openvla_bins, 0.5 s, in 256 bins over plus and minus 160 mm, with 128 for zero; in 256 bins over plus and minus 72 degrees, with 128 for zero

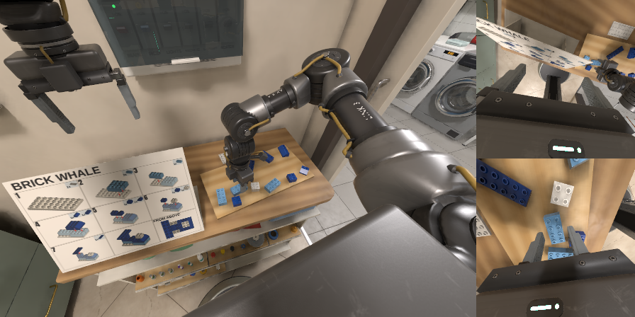R 4 100 643, 0 67 74, 51 64 -58, 46. L -274 -81 340, 0 67 74, 91 -30 27, 110. Head -24 48. Camera 599, 0 -67 -74

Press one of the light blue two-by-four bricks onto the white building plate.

127 132 133 128 128 128 106 128 128 128 128 128 128 255 128 128
